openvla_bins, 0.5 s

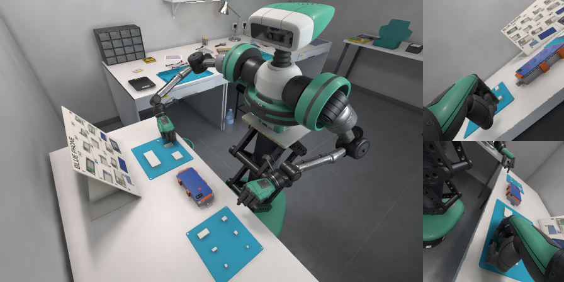R -215 -9 1110, 5 77 64, 50 53 -68, 9, tips 17 30 106, 18 64 107, 6 44 74, -10 40 66, -22 39 60. L 108 234 767, -52 78 35, 73 20 65, 0, tips 21 -44 80, 18 -48 124, 6 -44 74, -10 -40 66, -23 -39 60. Base. Camera 1527, 2 -76 -66

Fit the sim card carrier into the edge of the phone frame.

128 130 130 128 128 128 5 128 132 128 128 125 128 128 128 128 128 128 128 128 128 128 128 128 128 128 128 128 0 128 128 128 128 128 128 128 128 128 128 128 128 128 128 128 128 128 128
